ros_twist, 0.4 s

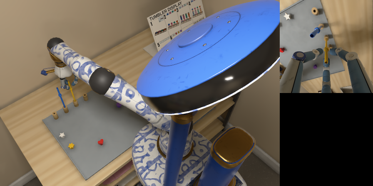R 618 189 1037, 0 0 -100, 61 -79 0, 20, tips 0 -18 146, 15 9 147, -15 9 147. Base. Camera -294 468 2084, 48 -38 -79, -64 -77 -2

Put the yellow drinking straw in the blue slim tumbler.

twist: {linear: {x: 0.001, y: 0.000, z: -0.034}, angular: {x: 0.00, y: 0.00, z: 0.00}}
gripper: {position: 0.020}
thumb: {thumb_x: 0.000, thumb_y: 0.000, thumb_z: 0.000}
index: {index_x: 0.000, index_y: 0.000, index_z: 0.000}
middle: {middle_x: 0.000, middle_y: 0.000, middle_z: 0.000}
cmd_vel: {linear: {x: 0.000, y: 0.000}, angular: {z: 0.000}}
